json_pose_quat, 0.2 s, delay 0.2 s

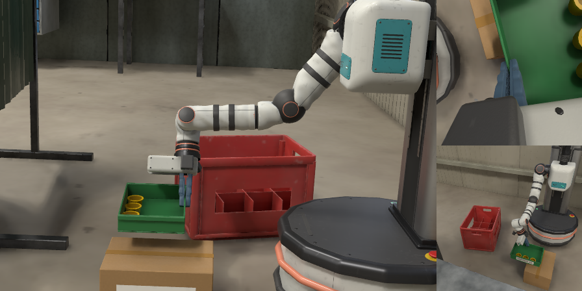R 478 -130 240, -1 48 -88, 100 3 1, 3. Camera 428 1570 816, -2 -97 -24, -100 1 4
{"arm": {"position": [0.478, -0.130, 0.240], "rotation": [0.175, -0.674, -0.696, -0.174], "gripper": 0.003}}

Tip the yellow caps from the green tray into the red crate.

{"arm": {"position": [0.474, -0.224, 0.268], "rotation": [0.160, -0.680, -0.699, -0.152], "gripper": 0.000}}
